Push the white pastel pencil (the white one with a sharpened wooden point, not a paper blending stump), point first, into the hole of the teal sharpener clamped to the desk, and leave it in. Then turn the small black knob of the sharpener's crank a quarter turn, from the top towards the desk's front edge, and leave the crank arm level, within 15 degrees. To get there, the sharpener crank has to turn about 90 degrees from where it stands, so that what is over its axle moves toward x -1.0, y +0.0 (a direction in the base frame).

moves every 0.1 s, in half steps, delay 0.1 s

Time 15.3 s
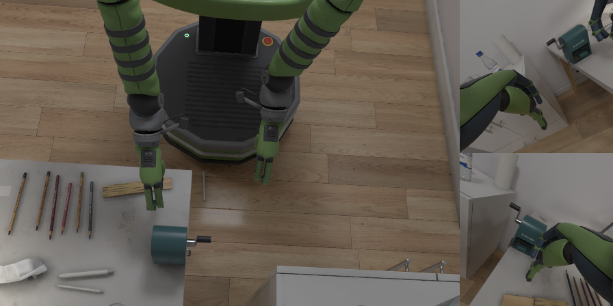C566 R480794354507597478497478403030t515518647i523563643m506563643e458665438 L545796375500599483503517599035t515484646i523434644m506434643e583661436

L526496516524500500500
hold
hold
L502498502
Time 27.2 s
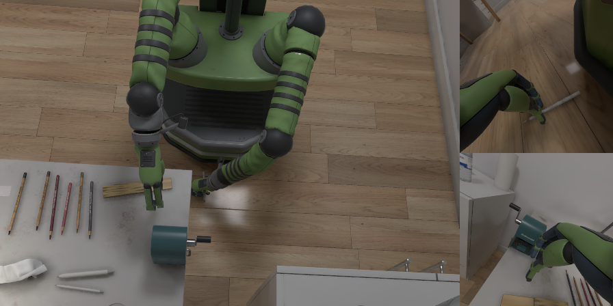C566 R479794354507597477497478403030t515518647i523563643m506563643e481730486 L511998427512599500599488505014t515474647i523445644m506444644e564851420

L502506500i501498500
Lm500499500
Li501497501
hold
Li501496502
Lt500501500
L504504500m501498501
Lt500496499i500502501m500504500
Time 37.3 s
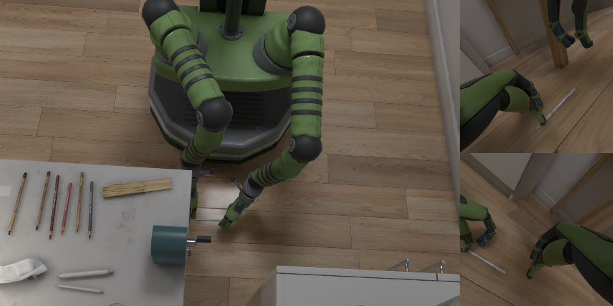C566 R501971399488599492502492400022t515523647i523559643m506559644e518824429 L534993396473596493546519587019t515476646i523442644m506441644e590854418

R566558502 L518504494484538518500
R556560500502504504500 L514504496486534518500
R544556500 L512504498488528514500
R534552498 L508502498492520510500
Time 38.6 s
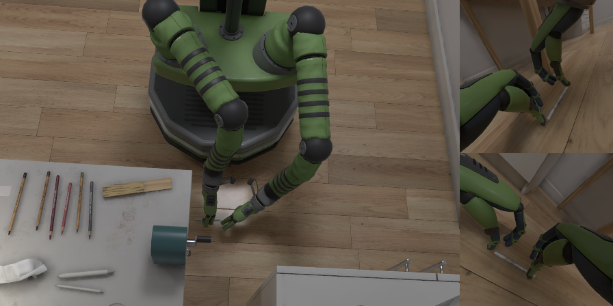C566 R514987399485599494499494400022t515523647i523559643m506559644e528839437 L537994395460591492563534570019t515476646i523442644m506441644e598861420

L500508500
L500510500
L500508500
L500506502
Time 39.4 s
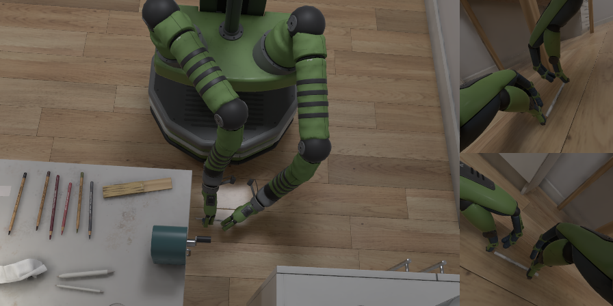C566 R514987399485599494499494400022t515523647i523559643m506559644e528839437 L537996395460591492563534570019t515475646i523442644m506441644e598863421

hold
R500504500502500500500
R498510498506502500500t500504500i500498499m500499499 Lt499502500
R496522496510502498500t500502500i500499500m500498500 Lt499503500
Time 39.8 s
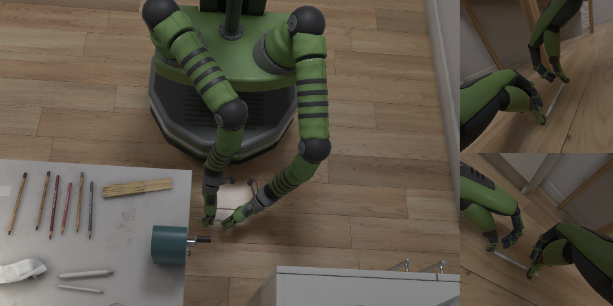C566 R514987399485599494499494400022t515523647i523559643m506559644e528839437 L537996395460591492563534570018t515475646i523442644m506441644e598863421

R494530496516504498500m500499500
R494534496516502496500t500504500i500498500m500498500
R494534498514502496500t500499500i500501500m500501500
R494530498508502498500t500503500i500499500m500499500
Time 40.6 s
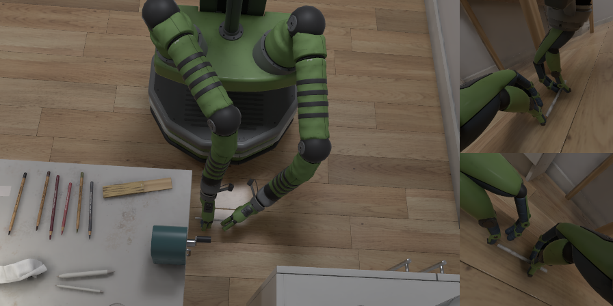C566 R513997399486599506496505400015t515527647i523557643m506557643e523846435 L537996395460591492563534570019t515476647i523442644m506441644e598863421

Rt500503499
Rt500503499i500497500m500495500
Rt499500500i500495500m500495500
Rt500502500i500498499m500500499
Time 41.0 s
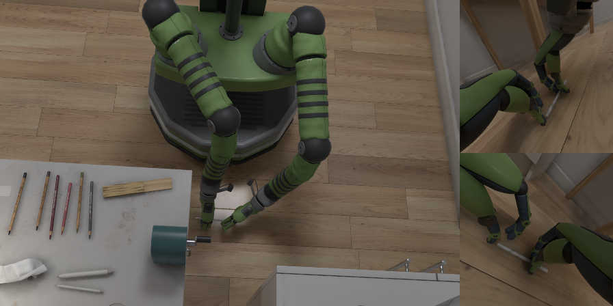C566 R513997399486599505496505400007t515531646i523554644m506553644e523847435 L537996395460591492563534570020t515477647i523442644m506441644e598863421

Rt500506500i499497499m500499499
Rt501510500m500500499
Ri499497499m500498499
Rt501507499i499496498
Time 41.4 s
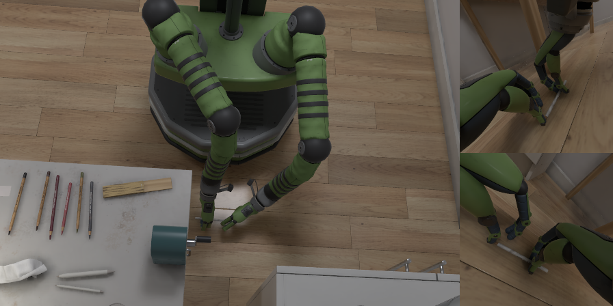C566 R513997399486599505496505400006t515533646i523553644m506554644e523847435 L537996395460591492563534570020t515477647i523442644m506441644e598863421

Ri499495498m500497499
hold
hold
hold
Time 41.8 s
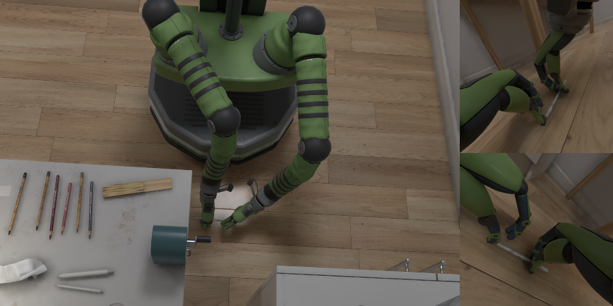C566 R513997399486599505496505400005t515533646i523553644m506554644e523847435 L537996395460591492563534570020t515477647i523442644m506441644e598863421

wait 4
L502498502
L504492502
L510482500
L518468498t499501499
R500494500 L534454498t500499500
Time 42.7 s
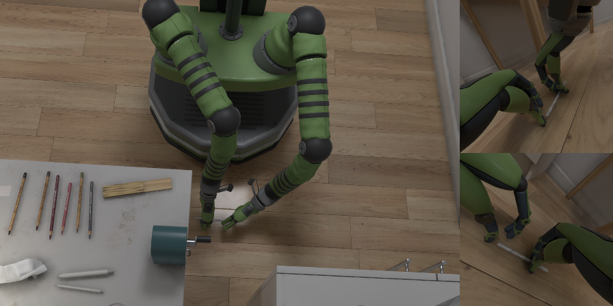C566 R513997399486599505496505400005t515533646i523553644m506554644e523847435 L538994395460591492563534570022t514479647i523442644m506441644e598862421

R500488500 L550442498i500499500
R500476500 L566434498t501500500
R500464502498500498500 L576428496500498500500t501501500i500498500m500499500
R500446502496500496500 L578426496498494498500
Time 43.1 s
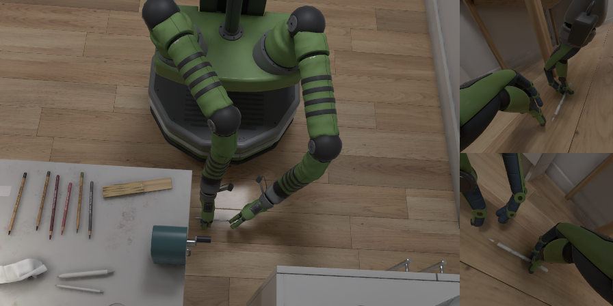C566 R513995399486599505496505400005t515533646i523553644m506554644e523845435 L546985394460591491563534570021t515477647i523441644m506441644e604853419

R500430504492498496500 L576426496496488496500t500502500i500497500m500497500
R500412504488498494500e502424490 L564424496494480494500t500502500i500498500
R500402508484498492500m500496498 L556422494490472492500t500503500i500498500m500498500
R498396508482500490500 L546420492488464490500i500498500m500498500
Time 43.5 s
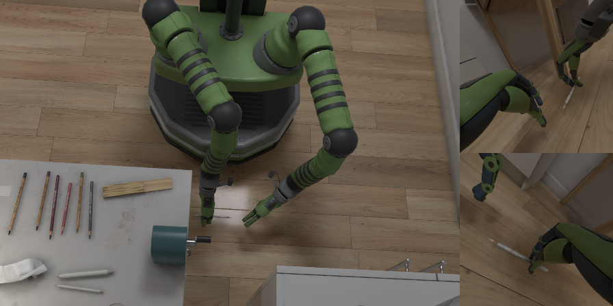C566 R513984399489599500497500400005t515533646i523553644m506554644e523836433 L558973393463592486558535574025t515479647i523438644m506438644e612841417

R498394510480500490500 L542420490486460488500t500503500i500498500m500498500
R498392508480500490500 L540420490486458486500i500498500m500498500
R498394508480498492500 L540422490486458486500t500502500
R500402508482498492500 L538428490488460486500
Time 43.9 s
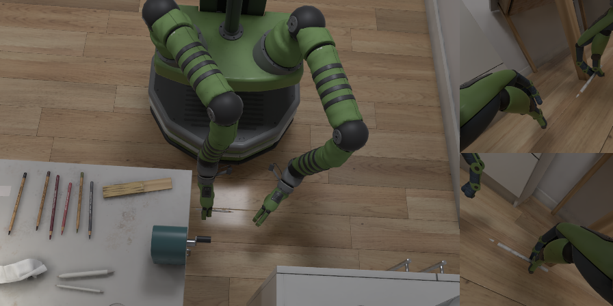C566 R513966400495599489497489401005t515533646i523553644m506554644e522822432 L566960391473592472543537582031t515482647i523436644m506436644e617829417

R498414508486500492500 L534436492488464488500
R500434506488500494500 L526450494492472490500
R498454504492500496500 L518462496494482494500
R500476502 L510478498496490496500
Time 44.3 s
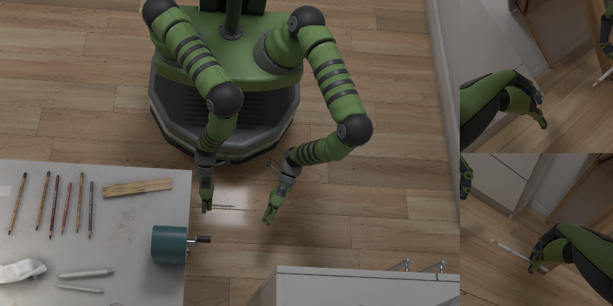C566 R513953401499598481497481402005t515533646i523553644m506554644e521810432 L572950389486592463529540587032t515483647i523436644m506436644e618821418

hold
R500496500
hold
hold
L498496500
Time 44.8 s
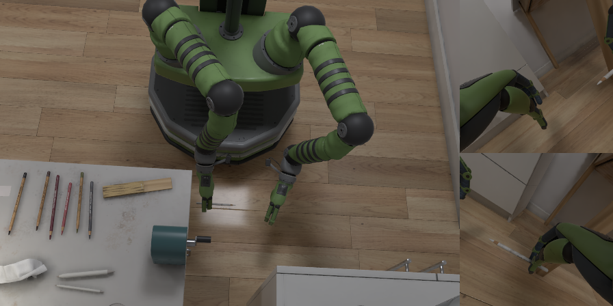C566 R513951401499598480497480402005t515533646i523553644m506554644e521808433 L573948389488591461526541587032t515483647i523436644m506436644e618820418

R500492502 L498492500
R500486502e504488502 L498484500e494486498
R500476500e504480502 L500476500e494478498
R498468500e502472500 L500468500e494468498
R498460500e500464500 L500462500e498462500
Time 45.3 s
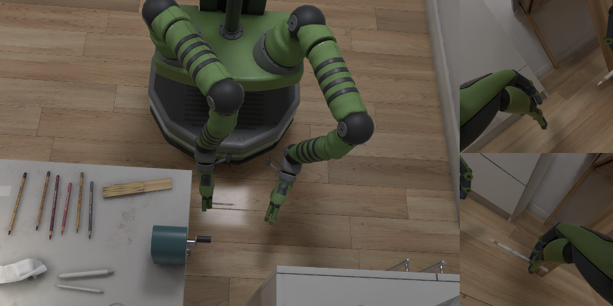C566 R513949401499598480497480402005t515533646i523553644m506554644e522806433 L573946389488591461526541587032t515483647i523436644m506436644e617818418

R498452500e498456500 L500452500e500454500
R500444500e498446500 L500444500e500446500
R500436500e498440500 L500436502e500438500
R500432502e498436500 L500432502e500434500
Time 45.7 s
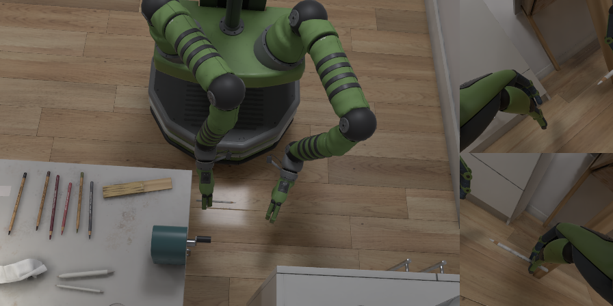C566 R513942401499598480497480402005t515533646i523553644m506554644e522799433 L573939389488591461526541587032t515483647i523436644m506436644e617811418

R500434502e500438500 L500434502e500436500
R500438500e500442500 L500438500e500440500
R500440500e500444500 L500440500e500442500
R500442500e500444500 L500440500e500442500
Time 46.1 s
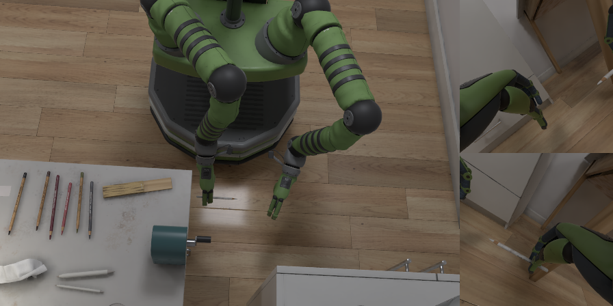C566 R513931401499598480497480402005t515533646i523553644m506554644e522788433 L573929389488591461526541587032t515483647i523436644m506436644e617800418

R500442502e500444500 L500440502e500444500
R500442502e500446500 L498440502e500444500
R498440502e500444500 L498440500e500444500
R498440500e498444500 L498440500e500442500
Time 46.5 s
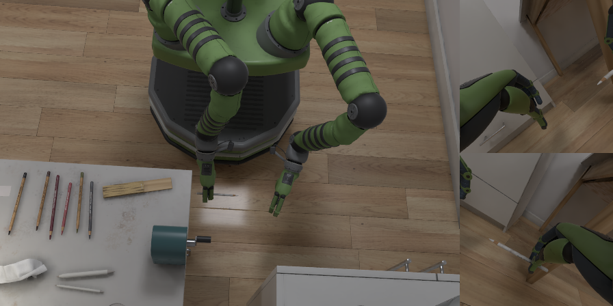C566 R513920401499598480497480402005t515533646i523553644m506554644e522777433 L573918389488591461526541587032t515483647i523436644m506436644e617788418

R498446500e498450500 L500446500e500448500
R500452500e498456498 L500452502e500454500
R500450502e500452498 L500450500e500452500
R500446502e500450498 L500446500e500448500
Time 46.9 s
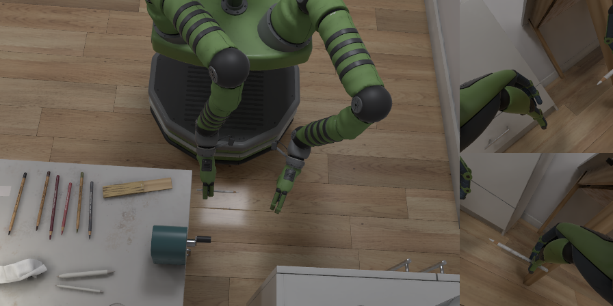C566 R513913401499598480497480402005t515533646i523553644m506554644e522770433 L573910389488591461526541587032t515483647i523436644m506436644e617782418

R500442500e500444500 L500440500e500442500
R498446500e500450500 L500446502e500448500
R498448500e500450500 L500446502e500450500
R498448502e500452500 L498448502e500450500
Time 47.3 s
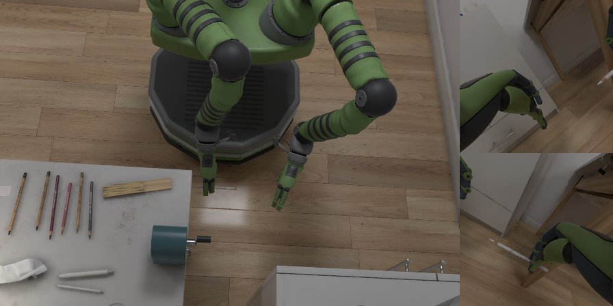C566 R513904401499598480497480402005t515533646i523553644m506554644e522761433 L573901389488591461526541587032t515483647i523436644m506436644e617773418

R500446502e500450500 L498446500e500448500
R500446502e500450498 L498446500e500448500
R500442500e498446498 L500442500e500444500
R500440500e498444498 L500440502e500442500
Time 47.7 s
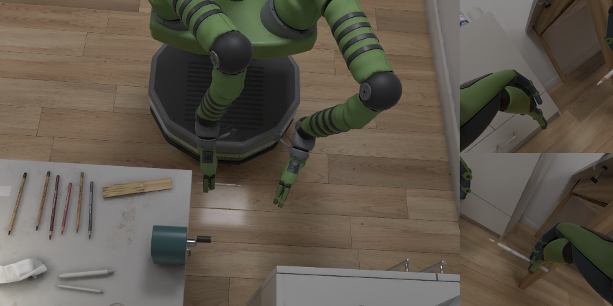C566 R513895401499598480497480402005t515533646i523553644m506554644e522753433 L573893389488591461526541587032t515483647i523436644m506436644e617764418

R500438500e498442500 L500438502e500440500
R500446502e500448500 L500446502e500448500
R498450502e500452500 L500448500e500450500
R498452502e500454500 L500450500e500452500
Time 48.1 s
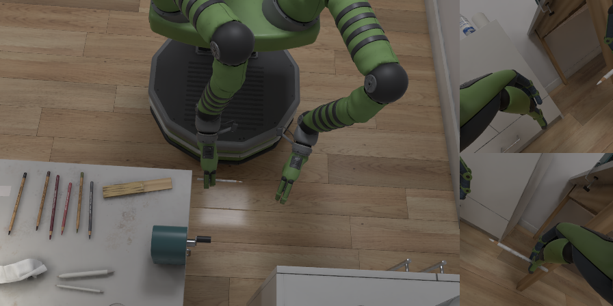C566 R513886401499598480497480402005t515533646i523553644m506554644e522743433 L573884389488591461526541587032t515483647i523436644m506436644e617755418

R498450500e500454500 L498450500e500452500
R500450500e500454498 L498450502e498454500
R500446500e500448498 L498446502e500448500
R500442502e498446498 L500442502e500444500
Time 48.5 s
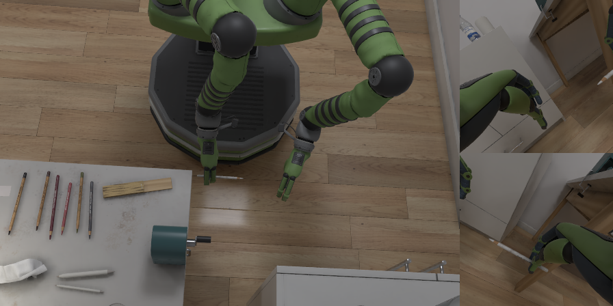C566 R513878401499598480497480402005t515533646i523553644m506554644e522735433 L573876389488591461526541587032t515483647i523436644m506436644e617747418

R498440502e500444500 L500440502e500442500
R498442502e500444500 L498440500e500442500
R498444500e500446500 L498444500e498444500
R500446500e498450498 L498446500e500448500
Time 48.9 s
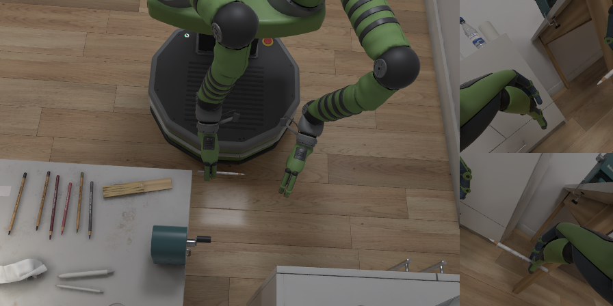C566 R513869401499598480497480402005t515533646i523553644m506554644e522726433 L573867389488591461526541587032t515483647i523436644m506436644e617738418

R500444502e498448498 L500446502e500448500
R500444502e500446498 L500444502e500446500
R498446502e500448498 L500444502e498446500
R498450500e500454498 L498450502e498452500
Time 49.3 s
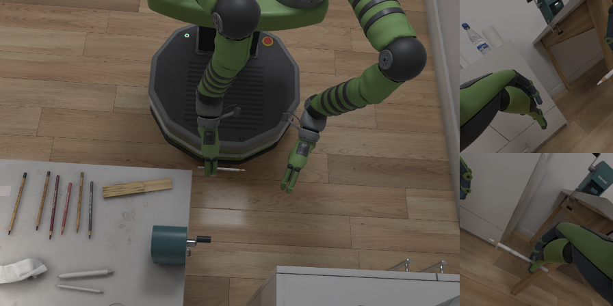C566 R513859401499598480497480402005t515533646i523553644m506554644e522715433 L573857389488591461526541587032t515483647i523436644m506436644e617727418

R498458500e500460498 L498456502e498458500
R500464500e500468498 L498466502e500468500
R500474502 L500474500
R500482502 L500482500
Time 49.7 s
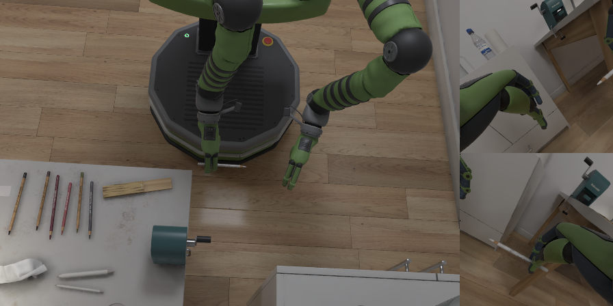C566 R513853401499598480497480402005t515533646i523553644m506554644e522710433 L573850389488591461526541587032t515483647i523436644m506436644e617722417

hold
hold
L498496502
hold
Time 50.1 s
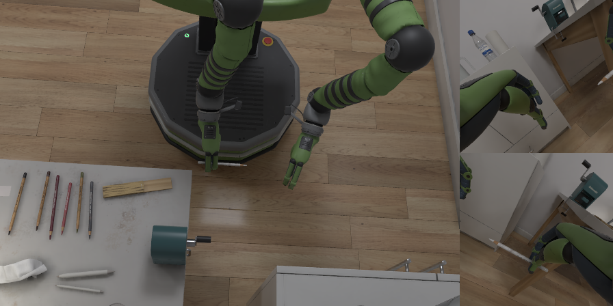C566 R513851401499598480497480402005t515533646i523553644m506554644e522708433 L573849389488591461526541587032t515483647i523436644m506436644e617720418

hold
R496488502
R494478502498500500500 L498496502
R492458502 L498488500
R490442502496500500500 L498478500
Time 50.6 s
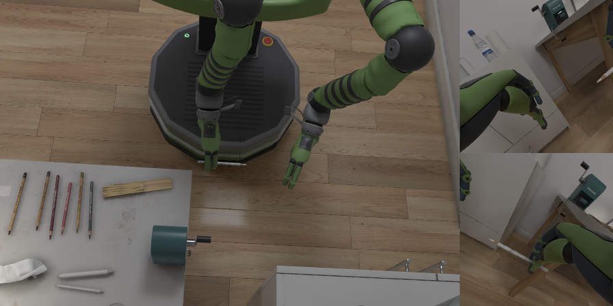C566 R513849401499598479497479402005t515533646i523553644m506554644e522707433 L573849389488591461526541587032t515483647i523436644m506436644e617720418

R484418502496500500500 L496462498500498500500
R478402502494500500500 L496446496
R472386500494500500500 L492424492500496500500
R466378500494500500500 L490408490
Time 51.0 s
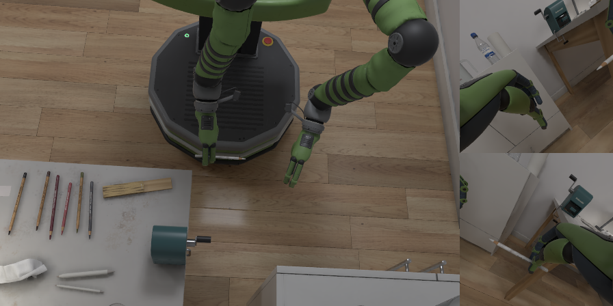C566 R510836401499597477497477403005t515533646i523553644m506554644e520697435 L573843388488591461526541588032t515483647i523436644m506436644e617715418

R460374498494500500500 L484392486498496500500
R454376496494500500500e454386538 L480382484498496500500
R446380490492500500500 L476378480498494500500
R440384486492500500500 L472378478498494500500
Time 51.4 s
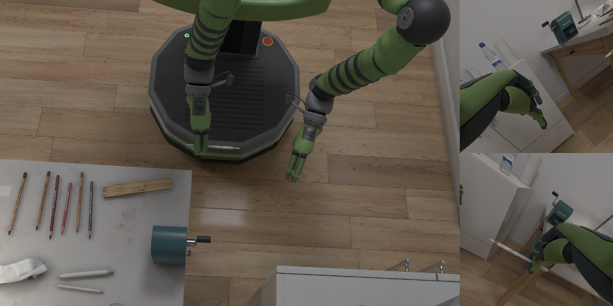C566 R503813399499596473497473404005t515533646i523553644m506554644e511673442 L570823385489591460523541588032t515483647i523436644m506436644e616695422

R430392480490500500500 L466380474500494500500
R422398476490500500500 L462382470500494500500
R414410468490502500500 L454384466498494500500
R408420462490502500500 L450388464498494500500
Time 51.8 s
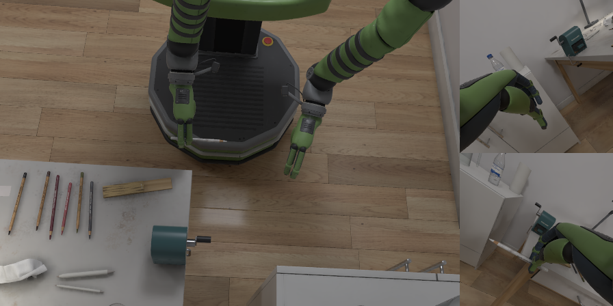C566 R491796395499595468497468405005t515533646i523553644m506554644e498659447 L564804380490591460520542589032t515483647i523436644m506436644e612676429

R402434454488500500500 L442394460498494500500
R398446448488500500500 L438398456498494500500
R396460440488500500500e418490492 L432404452498494500500
R396472432488500500500e428504484 L430408448498492500500
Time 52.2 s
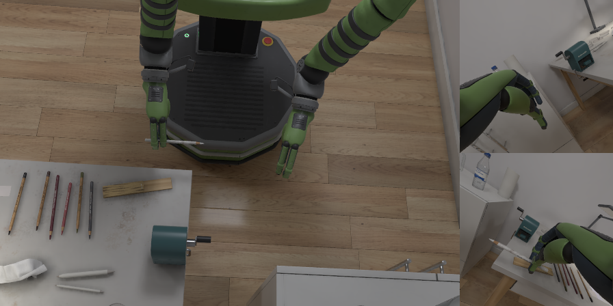C566 R475787386499592462497462408005t515533646i523553644m506554644e482653449 L555787373492591458517543589032t515483647i523436644m506436644e605663436

R398484424488500500500 L424416444498492500500
R402494418486500500500 L420422442498492500500
R408504410486500500500 L416430438498492500500
R418510406486500500500 L414438434498492500500
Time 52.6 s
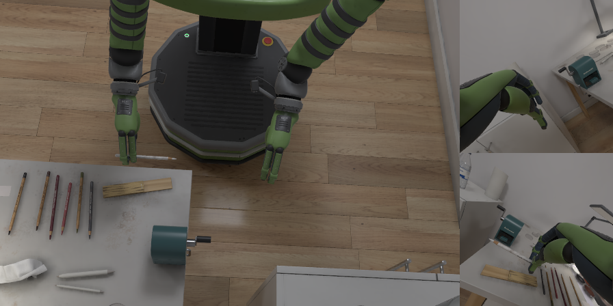C566 R460785374499590456497456410005t515533646i523553644m506554644e474655446 L544775364493590457514543589032t515483647i523436644m506436644e598658439

R428516398488500500500 L412448430498492500500
R438520394488500500500e474564450 L410458426498492500500
R450522388488500500500 L410468424498492500500
R464522386488500500500 L410478422498492500500
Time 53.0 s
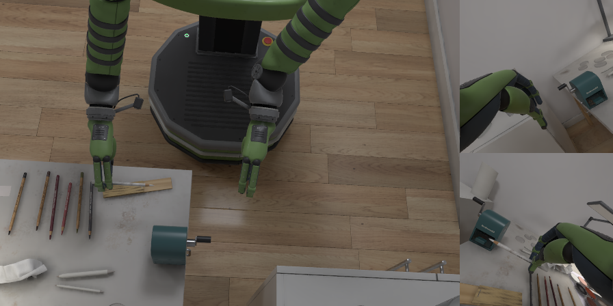C566 R447788355499587450497450413005t515533646i523553644m506554644e466666436 L528767351496590457509544590032t515483647i523436644m506436644e584658439

R478520386488500502500 L414488422496492500500e428546470
R488518390488500502500 L422494426496492500500
R496514404490502502500 L436500436
R502508420492502500500 L448502446498494500500
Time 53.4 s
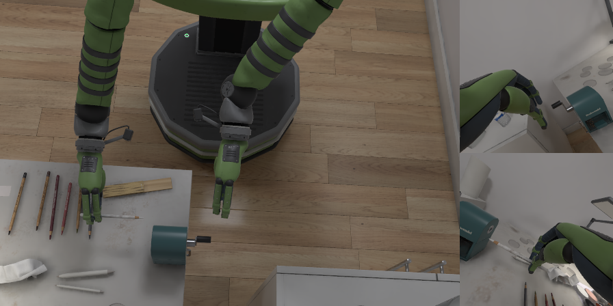C566 R444791338499584445497445416005t515533646i523553644m506554644e465675431 L515766339498590456505545589032t515483647i523436644m506436644e575663436

R504504442494502500500 L464504460
R506500460494500500500 L476502474
R504500480 L488502486
R502498492 L496500496
